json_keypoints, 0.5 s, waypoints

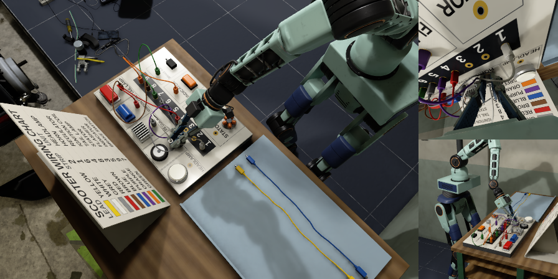R 614 -124 56, 65 -6 -75, 9 100 0, 14. Base. Camera 729 269 945, -21 -35 -91, -87 50 1
{"arm": {"points": [535.7, -116.6, 146.3, 612.7, -140.7, 55.9, 615.7, -107.1, 55.8]}, "base": [0.0, 0.0, 0.000]}

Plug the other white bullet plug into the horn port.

{"arm": {"points": [534.9, -116.7, 147.7, 612.0, -148.4, 58.0, 616.4, -99.6, 57.9]}}
